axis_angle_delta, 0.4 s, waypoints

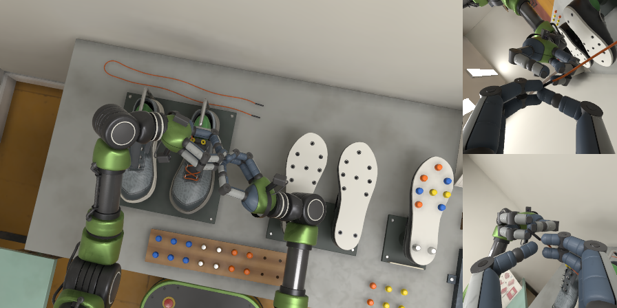R 615 -3 344, 51 83 22, 73 -28 -63, 5, tips 0 -12 130, 12 11 131, -12 10 131. L 619 -11 371, -26 -95 -19, 71 -6 -70, 0, tips 0 5 129, 12 -5 131, -12 -3 130. Base. Camera 489 -66 1452, 13 4 -99, 19 -98 -1

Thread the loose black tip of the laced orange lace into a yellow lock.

right position: 0.3 0.6 0.2; rotation: -0.64 -0.40 0.65 1.1; gripper: 0.4; thumb: 0.0 0.2 0.0; index: 0.0 -0.2 0.0; middle: 0.0 -0.2 0.0
left position: -0.1 0.0 0.0; thumb: 0.0 -0.1 -0.1; index: 0.0 0.2 -0.2; middle: 0.0 0.3 -0.1
base: 0.0 0.0 0.0
